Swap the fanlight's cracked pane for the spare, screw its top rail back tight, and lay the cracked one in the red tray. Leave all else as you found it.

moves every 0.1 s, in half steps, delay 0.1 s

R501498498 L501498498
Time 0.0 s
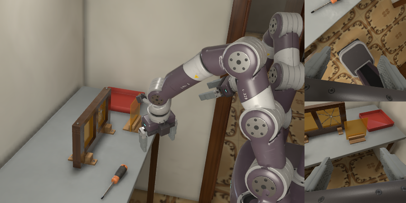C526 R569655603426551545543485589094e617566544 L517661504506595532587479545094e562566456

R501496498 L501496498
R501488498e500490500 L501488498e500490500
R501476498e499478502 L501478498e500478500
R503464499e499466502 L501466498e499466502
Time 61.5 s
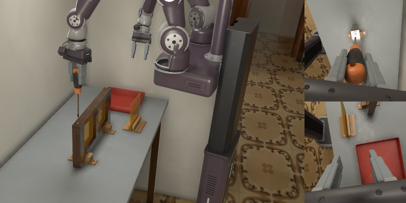C526 R497655692491590458402500521055e524543691 L443635557500600500416500554033e486523557

L499522497
L499524496
L499522496
L501518498
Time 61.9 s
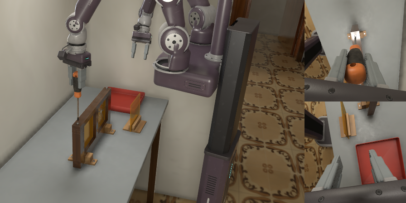C526 R497655692491590458402500521055e524543691 L442639556500600500416500554033e483526557

L503512499
L503508499
hold
hold
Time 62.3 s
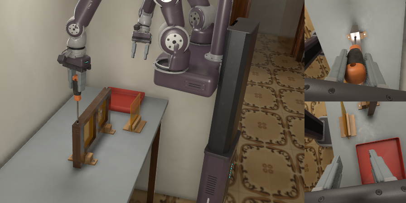C526 R497655692491590458402500521055e524543691 L443641556500600500416500554034e482527557

hold
L501504498502478501500
L503504499502452501500
L503502499501422503500
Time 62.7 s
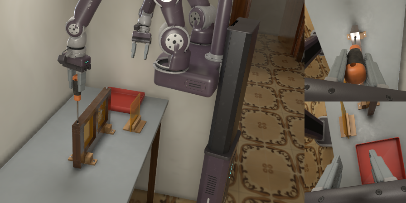C526 R497655692491590458402500521055e524543691 L442641556500600500408500540034e482527556

L504502499499400502500
L503502499500390500500
L503502499502386501500
L503502499502386501500
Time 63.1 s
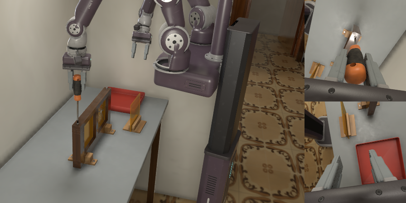C526 R497655692491590458402500521055e524543691 L443641557500600499403500476034e482526557

L503502499501386503500
L502502501499386502500
L500502500500386500500
L500502500502388501500
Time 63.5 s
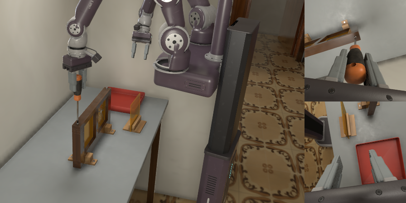C526 R497655692491590458402500521055e524543691 L443641557501600499460500408034e482527557

L501502498501386503500
L501502498501386503500
L501502498499386502500
L499502497499386502500
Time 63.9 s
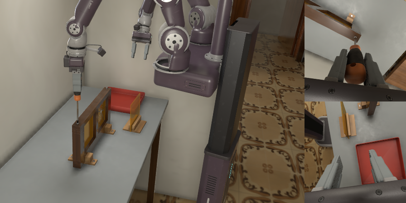C526 R497655692491590458402500521055e524543691 L443641557501600500539500408033e482527557

L499502497499386502500
L499502497499386502500
L499502497499386502500
L499502496499386502500
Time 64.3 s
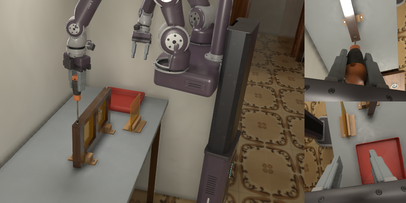C526 R497655692491590458402500521055e524543691 L443641557501600500590499457034e482527557

L501502496499386502500
L501502496499386502500
L501502496500386500500
L501502496500386500500
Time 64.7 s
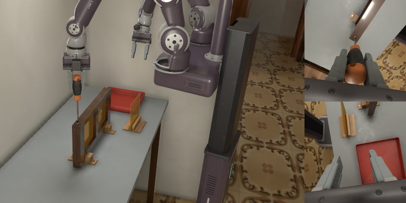C526 R497655692491590458402500521055e524543691 L442641557500600501589499546033e482527556

L501502496500388500500
L501502496500402500500
L501502496500420500500
L503502499500452500500
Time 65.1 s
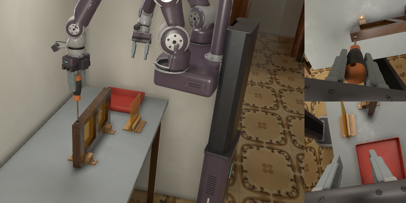C526 R497655692491590458402500521055e524543691 L442641557500600501544499590033e482527556

hold
hold
hold
L503496499500524500500
